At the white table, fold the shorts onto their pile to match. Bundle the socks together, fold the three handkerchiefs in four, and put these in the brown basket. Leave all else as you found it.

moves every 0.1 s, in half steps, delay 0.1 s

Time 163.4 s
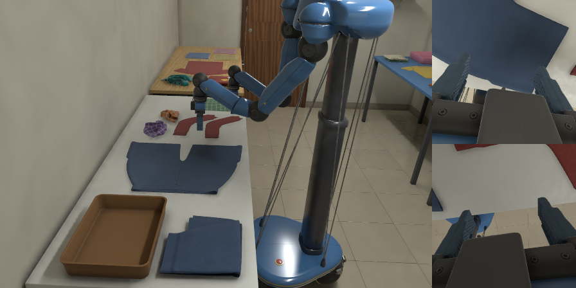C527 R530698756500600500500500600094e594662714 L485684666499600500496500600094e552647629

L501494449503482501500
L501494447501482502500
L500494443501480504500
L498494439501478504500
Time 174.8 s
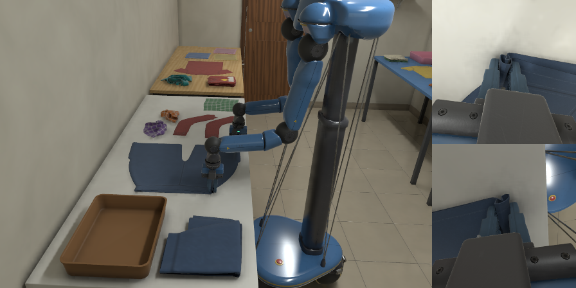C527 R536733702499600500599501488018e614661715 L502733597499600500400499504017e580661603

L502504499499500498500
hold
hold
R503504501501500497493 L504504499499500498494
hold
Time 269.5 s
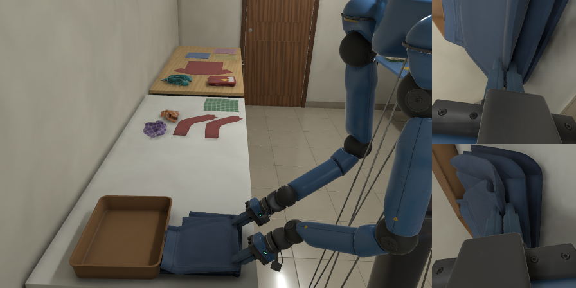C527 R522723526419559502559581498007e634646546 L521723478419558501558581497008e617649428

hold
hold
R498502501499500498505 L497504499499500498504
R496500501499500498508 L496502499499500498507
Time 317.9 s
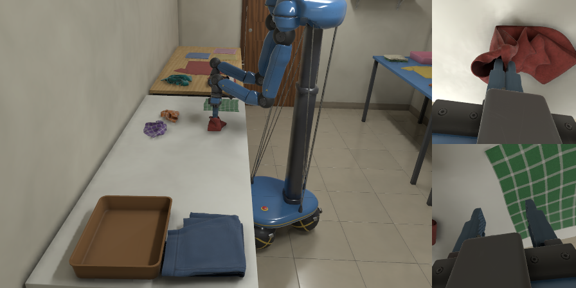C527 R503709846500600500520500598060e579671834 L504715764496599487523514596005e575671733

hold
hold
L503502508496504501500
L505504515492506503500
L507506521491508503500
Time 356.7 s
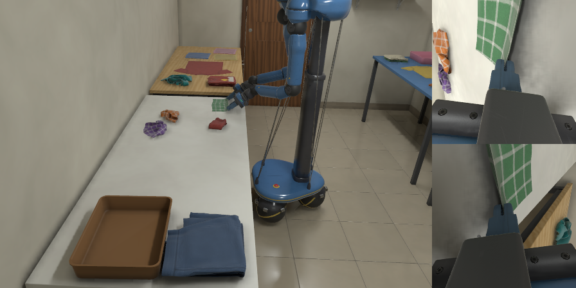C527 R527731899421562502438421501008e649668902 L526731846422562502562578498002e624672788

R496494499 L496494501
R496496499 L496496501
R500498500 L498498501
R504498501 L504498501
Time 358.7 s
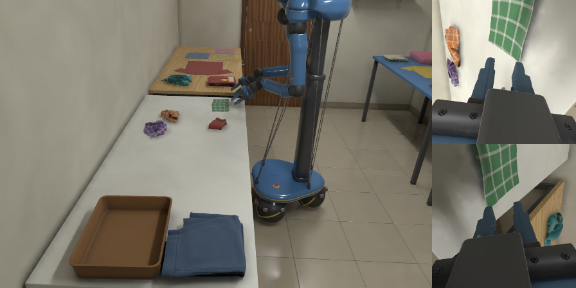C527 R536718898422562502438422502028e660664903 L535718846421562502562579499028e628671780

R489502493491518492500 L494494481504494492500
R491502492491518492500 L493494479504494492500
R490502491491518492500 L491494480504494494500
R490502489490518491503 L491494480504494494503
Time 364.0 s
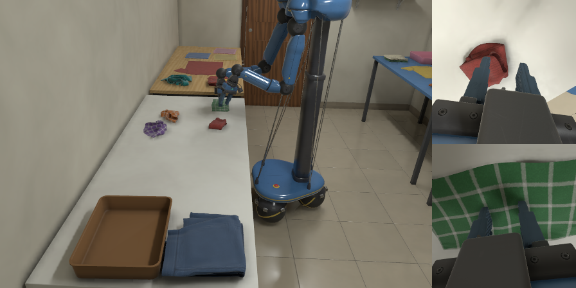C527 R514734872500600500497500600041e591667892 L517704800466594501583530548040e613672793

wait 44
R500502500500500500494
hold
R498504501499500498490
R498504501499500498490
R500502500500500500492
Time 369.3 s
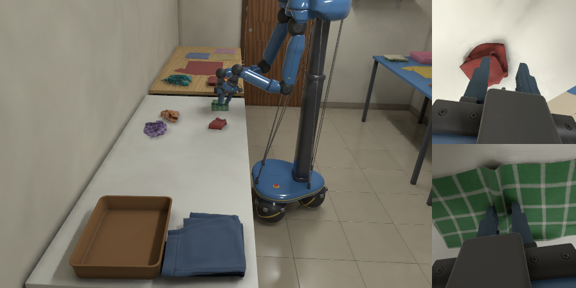C527 R514734872500600500497500600023e590667892 L517704800466594501583530548040e613672793

hold
R498504501500500500494
hold
R498502501500500500496
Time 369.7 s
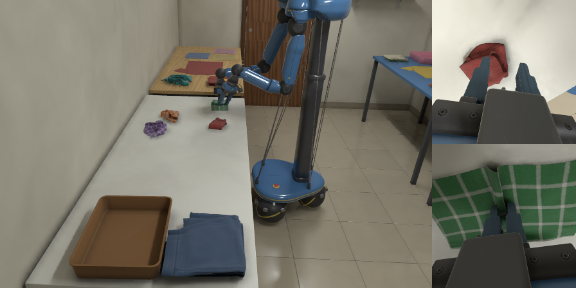C527 R513734872500600500497500600012e590667892 L517704800466594501583530548040e613672793

hold
hold
hold
R498504501500500500495
hold
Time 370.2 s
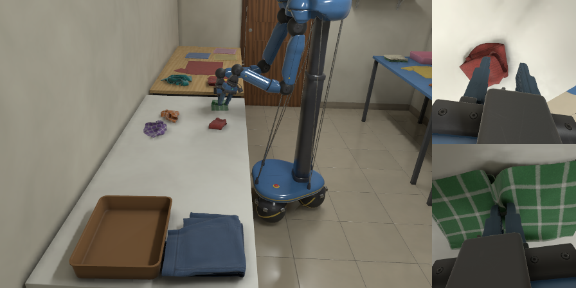C527 R513734872500600500497500600010e590667892 L517704800466594501583530548040e613672793

hold
R498504501
hold
hold
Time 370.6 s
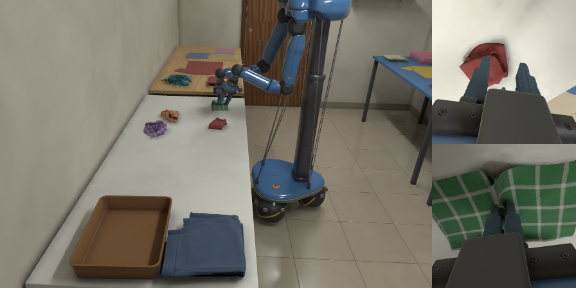C527 R512734872500600500497500600009e589666892 L517704800466594501583530548040e613672793

hold
R500488500
R500474500
R500466500501498502500
R500464500
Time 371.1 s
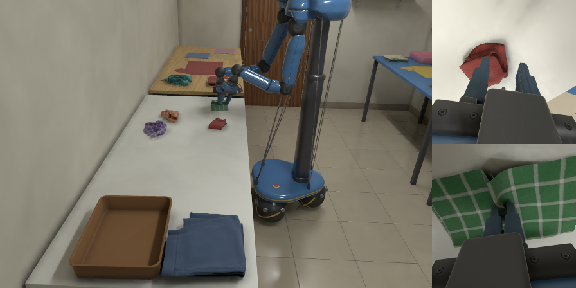C527 R512731872500600500497500600009e590667892 L517704800466594501583530548040e613672793

R500464500
R500462500501498502500
R500460500
R500460500
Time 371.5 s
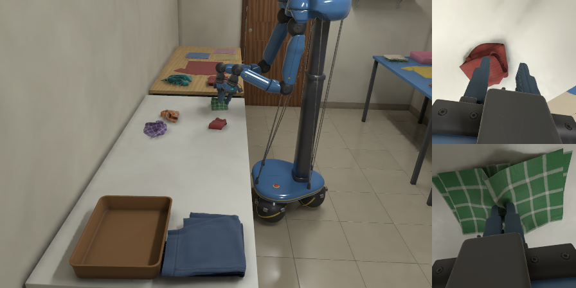C527 R512723872498600500496500600009e591667892 L517704800466594501583530548040e613672793

R500458500501498502500
R500458500501496502500
R499464498501488504500
R497468497502480506500
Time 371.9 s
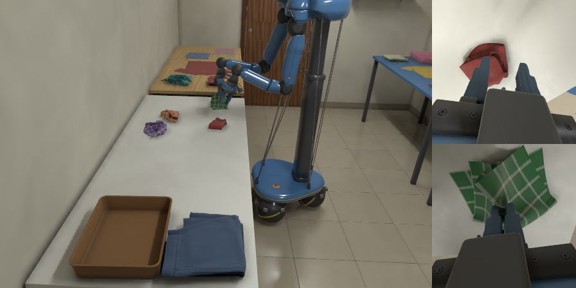C527 R512714872497600500494499600009e591667892 L517704800466594501583530548040e613672793

R497474497502474506500
R497478497504470505500
R496478495504468507500
R496476495504466507500
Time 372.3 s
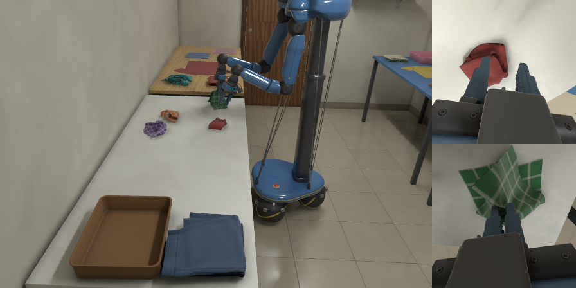C527 R511708872492600501475497597009e591667892 L517704800466594501583530548040e613672793

R497476497504466507500
R496476495503466508500
R496478495503466508500
R496478495504468507500
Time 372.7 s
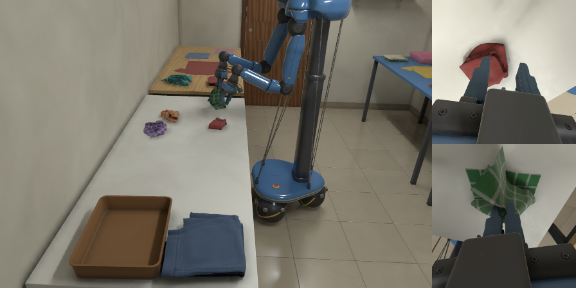C527 R511702871486599501451492587009e592667892 L517704800466594501583530548040e613672793

R496486495506468504500
R497492497505466502500
R499496496505466502500
R499498498507468502500
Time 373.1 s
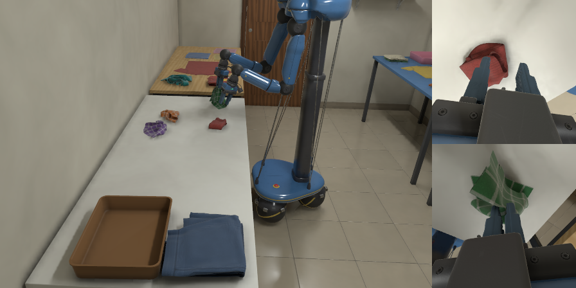C527 R510699870483598501431487571009e592667891 L517704800466594501583530548040e613672793

R499500498506470500500
R499500496504470501500
R497500497505472502500
R499500498505474502500
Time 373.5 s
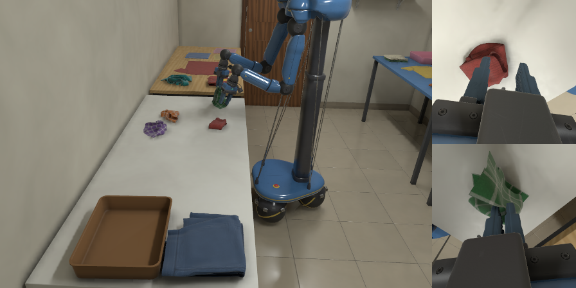C527 R510699869482598501416484552009e592667891 L517704800466594501583530548040e613672793

R499500498504474501500
R499500498506474500500
R499498498506476500500
R499498498504476501500
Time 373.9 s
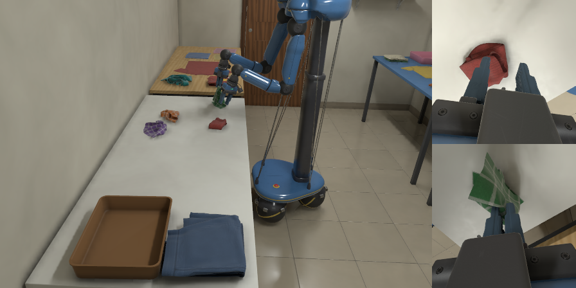C527 R509699869481598501407481533009e593667891 L517704800466594501583530548040e613672793

R497500499503478501500
R497500499504480501500
R499500498504480501500
R499500498503480501500
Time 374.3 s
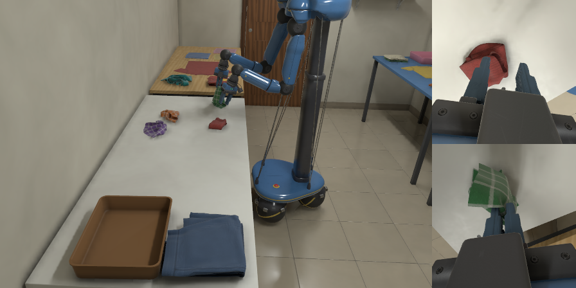C527 R509699868480598501403480516009e592667891 L517704800466594501583530548040e613672793

R500500500503488501500
hold
hold
hold
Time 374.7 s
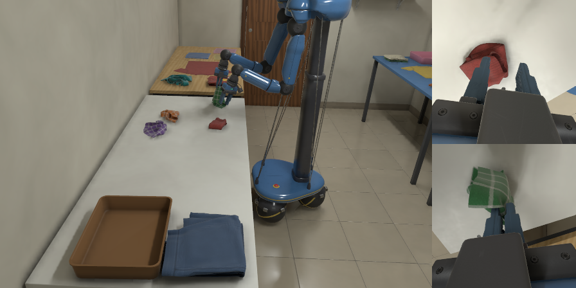C527 R509699868479598501402479506009e593667891 L517704800466594501583530548040e613672793

hold
hold
hold
hold
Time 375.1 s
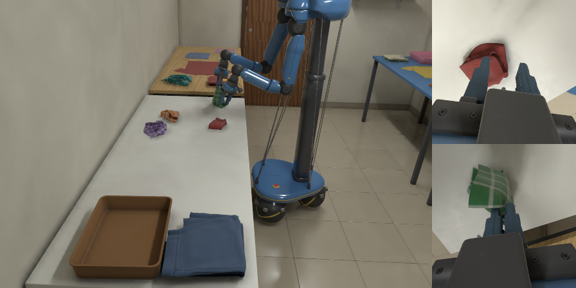C527 R509699868479598501402479506009e593667891 L517704800466594501583530548040e613672793

hold
hold
hold
hold
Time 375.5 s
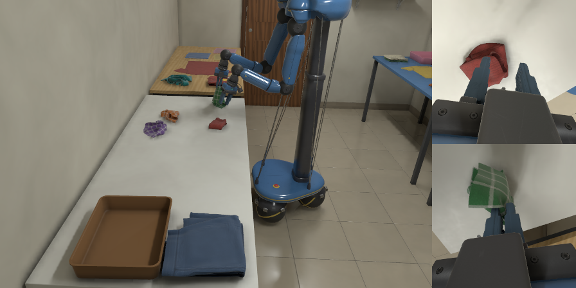C527 R509699868479598501402479506009e593667891 L517704800466594501583530548040e613672793

hold
R509508508497506499500
R520518514493514498500
R524524519492520496500
R525526519492520496500
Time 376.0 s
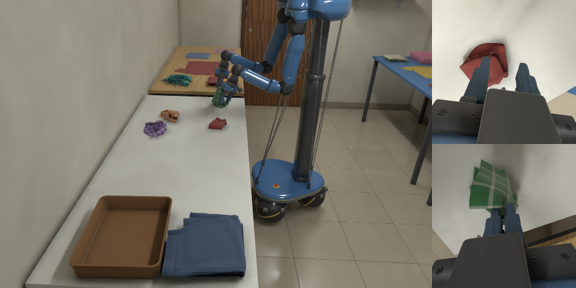C527 R511701869480598500403480512009e595668892 L517704800466594501583530548040e613672793

R526528521490522497500
R527530524490524497500
R530534526492524494500
R530536526492526494500
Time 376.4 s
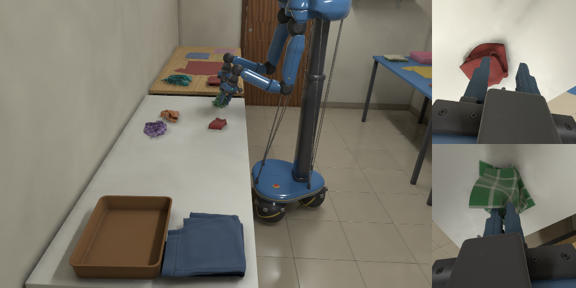C527 R516707874483598496406484530009e601670895 L517704800466594501583530548040e613672793

R528536526490526497500
R528538526492524496500
R525538525494522496500
R523536524495522498500
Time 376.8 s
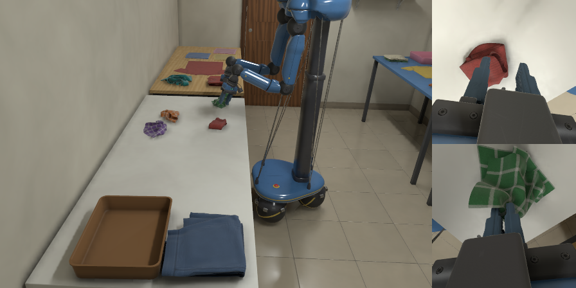C527 R523716880485599493413490548009e609672898 L517704800466594501583530548040e613672793

R522532522495520498500
R522530520495518498500
R519526519495516498500
R517522518495514498510
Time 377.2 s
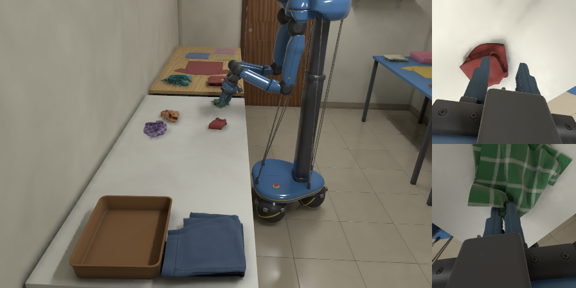C527 R528723885486599491421495561009e615672899 L517704800466594501583530548040e613672793

R510512511497508499503
R506502504500502500515
R503496503500500500500
R503496503500500500516
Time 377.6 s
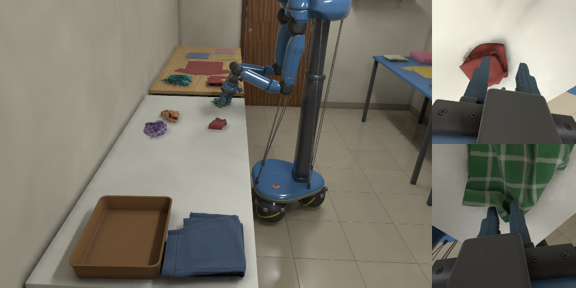C527 R530726888486598489425497566019e618672900 L517704800466594501583530548040e613672793

R503496503
R503496503500500500521
R504486507500504500500
R505474513503508501500
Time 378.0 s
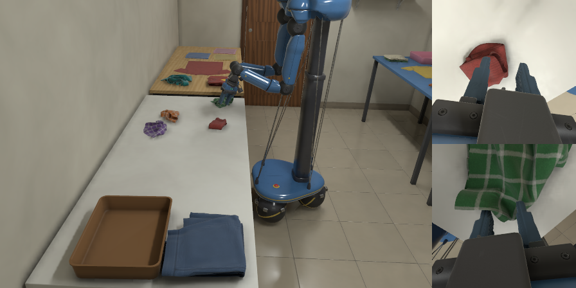C527 R531725888486598489425497567036e618672900 L517704800466594501583530548040e613672793

R505462520503512503500
R506456523504514505503
R506454523504514505500
R506456523504514505500
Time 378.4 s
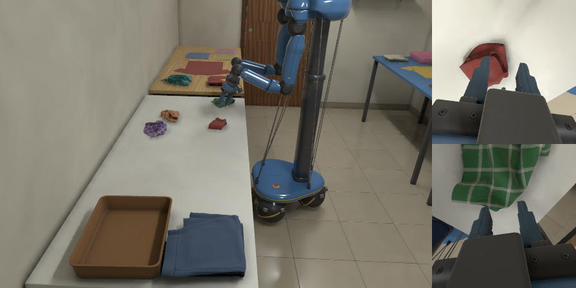C527 R532718892483598493431494573039e621673900 L517704800466594501583530548040e613672793

R505462520503512503500
R503470516503508503500
R501484508503504501500
R501496502
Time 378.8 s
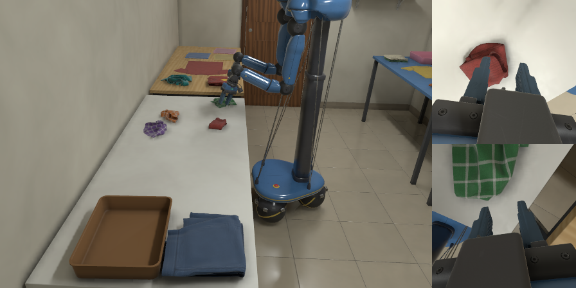C527 R533709897480598497438490578039e622673900 L517704800466594501583530548040e613672793

hold
hold
R495498504500502500500 L500502513501492497500
R489498506 L498506524503484497500
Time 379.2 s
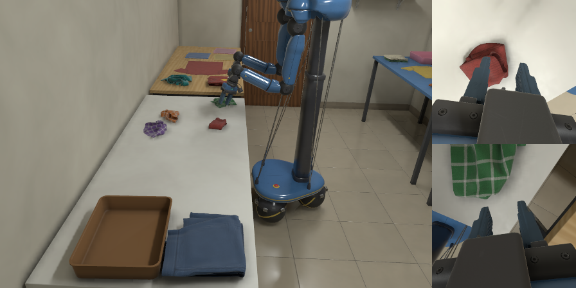C527 R533709897480598497439490578039e622673900 L517704800466594501582529549040e613672793

R487500506499504498500 L497506528503480497500
R486500507 L497506528502480495500
R486498507499504498500 L496508531504478494500
R486498507 L496508531505478496497
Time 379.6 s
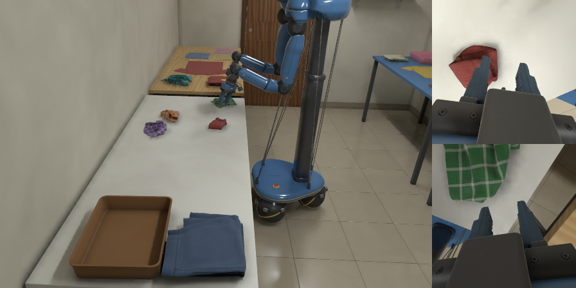C527 R530709899481598497441490580039e619673900 L516705807469595498575525561040e610672794

R484500510499504498500 L498508532503476497500
R484498510499504498500 L497508535505476496500
R484498508501504497500 L496508537504474494500
R482500508501504497497 L497508539504472494500
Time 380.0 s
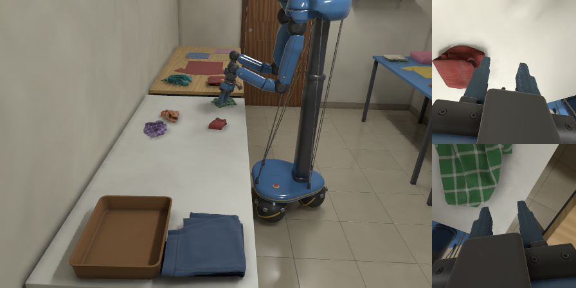C527 R526709900482598498443492582039e614672900 L515707814473596496563521575038e607672796

R480500511499504498500 L495510542506472494500
R480498511499504498500 L497510541506472494500
R480498511499504498500 L498510543506470494500
R480498511499504498500 L496510544506468494500
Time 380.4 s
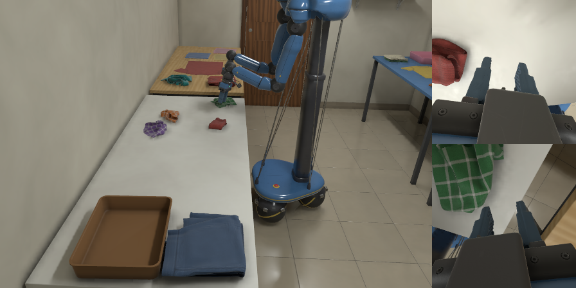C527 R522708903484599498445493583036e609672901 L515710823479597494545515588037e601670799

R478498510499504498500 L496510544504468494500
R478498510501506496500 L495510546504468494497
R479498512501506496500 L495510546506468494497
R480498511499504498500 L497510546506468494500
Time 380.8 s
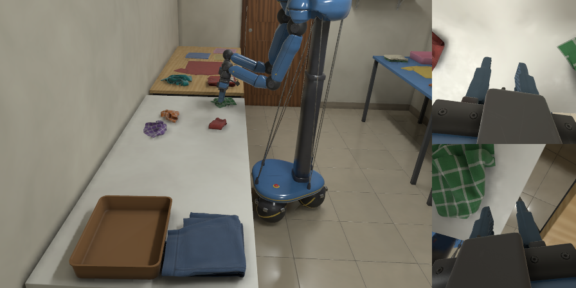C527 R517708905486599498449494586036e603671901 L514712833485599493522510597037e595668804

R480498511499504498500 L496510544507470496500
R480498511499504498497 L496510544507470496500
R480498511499504498500 L497510541506472494500
R482500508499504498500 L497508541504472494500
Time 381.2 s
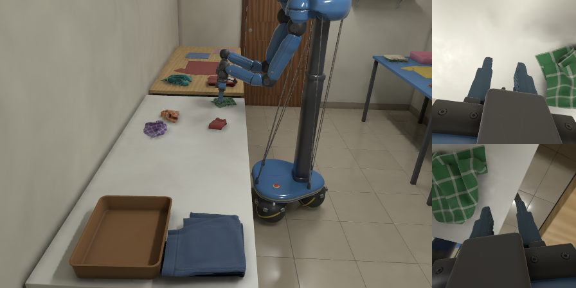C527 R513708908488599498451496587036e597669902 L513715843490599494499505600034e589666808

R482498508501504497500 L497508539505474496500
R484498508501504497500 L498508537505476496500
R486498507499504498500 L497506535505476496500
R486500507499504498500 L496506533505476496500
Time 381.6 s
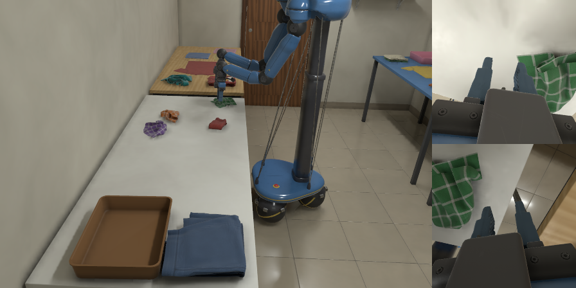C527 R509708909490599499454496589033e593668903 L512717852495600496479503598034e584663813

R486498509500504500500 L498506530505478496500
R486498509500504500500 L498506530505480496497
R487500506 L498506530505480496497
R489498506499502498500 L496506527503482497497
